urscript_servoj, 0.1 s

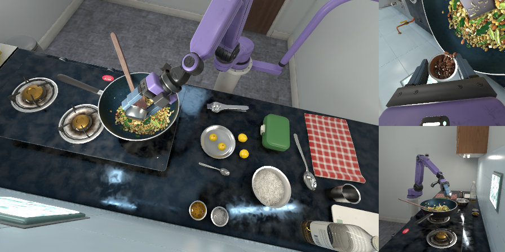R joints 35 -12 5 123 -82 26 25, 464 -328 283, 45 -66 -60, -15 60 -78, 65. Camera 702 -162 754, -42 0 -91, -19 98 9
servoj([0.6029, -0.2017, 0.0844, 2.1514, -1.4393, 0.4561, 0.4369])
rq_move(78)

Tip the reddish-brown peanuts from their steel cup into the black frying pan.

servoj([0.6128, -0.2252, 0.0631, 2.2022, -1.6447, 0.4886, 0.7879])
rq_move(104)
